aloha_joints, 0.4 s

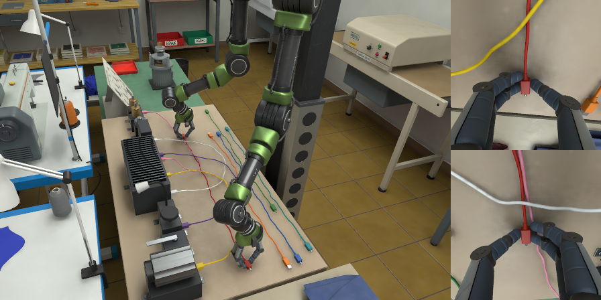R joints 14 -8 76 -13 -104 -12, 293 -307 819, 3 -8 -100, 100 2 3, 13, tips 0 -16 146, 12 16 146, -12 14 148. L joints 43 5 61 -28 -93 -35, 284 488 818, 3 9 -100, -100 0 -3, 11, tips 0 15 146, 12 -13 147, -12 -14 148. Torso joints 845. Base. Camera 630 1124 1768, -30 -76 -58, -94 34 4
[0.745, 0.084, 1.063, -0.492, -1.627, -0.617, 0.09, 0.000, 0.015, 0.146, 0.012, -0.013, 0.147, -0.012, -0.014, 0.148, 0.240, -0.144, 1.318, -0.225, -1.807, -0.208, 0.10, 0.000, -0.016, 0.146, 0.012, 0.016, 0.146, -0.012, 0.014, 0.148, 0.845, 0.000, 0.000, 0.000]

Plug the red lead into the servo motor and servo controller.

[0.746, 0.086, 1.054, -0.489, -1.616, -0.615, 0.00, 0.000, 0.001, 0.140, 0.012, -0.006, 0.144, -0.012, -0.004, 0.143, 0.238, -0.142, 1.305, -0.226, -1.804, -0.204, 0.00, 0.000, -0.005, 0.141, 0.012, 0.007, 0.144, -0.012, 0.003, 0.143, 0.844, 0.000, 0.000, 0.000]
